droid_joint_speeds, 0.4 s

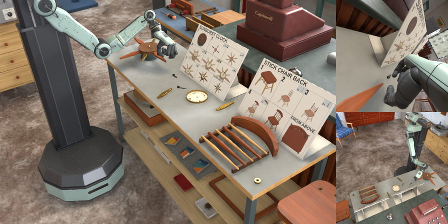R joints -87 32 84 -40 -103 37, 240 590 84, 13 -26 -96, 86 50 -1, 16, tips 23 31 129, 23 81 131, 8 52 90, -13 49 80. Torso joints 582. Base. Camera 1906 -342 1105, -70 39 -60, 52 85 -5

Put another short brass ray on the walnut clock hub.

[0.32, -0.11, -0.04, -0.09, 0.10, -0.14, 0.86, 0.000, 0.000, 0.000, 0.000, 0.000, 0.000, 0.000, 0.000, 0.000, 0.000, 0.000, 0.000, 0.000, 0.000, 0.000, 0.000]
